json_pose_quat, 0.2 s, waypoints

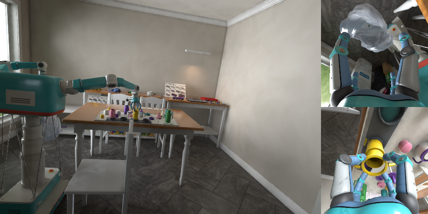R 301 -799 134, 7 -13 -99, 94 -32 11, 53, tips 0 -33 122, 33 0 122, 0 33 123, -33 0 123. L 397 135 247, 0 0 -100, 0 -100 0, 126, tips 0 73 123, 73 0 123, 0 -73 123, -73 0 123. Base. Camera -1403 -840 509, 98 -12 -19, -10 -99 12
{"right": {"position": [0.301, -0.799, 0.134], "rotation": [0.075, 0.812, 0.578, -0.010], "gripper": 0.053, "thumb": [0.000, -0.033, 0.122], "index": [0.033, 0.000, 0.122], "middle": [0.000, 0.033, 0.123], "ring": [-0.033, 0.000, 0.123]}, "left": {"position": [0.397, 0.135, 0.247], "rotation": [0.000, -1.000, 0.000, 0.001], "gripper": 0.126, "thumb": [0.000, 0.073, 0.123], "index": [0.073, 0.000, 0.123], "middle": [0.000, -0.073, 0.123], "ring": [-0.073, 0.000, 0.123]}, "base": [0.000, 0.000, 0.000]}

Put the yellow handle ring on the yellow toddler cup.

{"right": {"position": [0.302, -0.798, 0.127], "gripper": 0.038, "thumb": [0.000, -0.012, 0.114], "index": [0.003, 0.000, 0.109], "middle": [0.000, 0.001, 0.109], "ring": [-0.002, 0.000, 0.109]}, "left": {"position": [0.398, 0.135, 0.247]}}
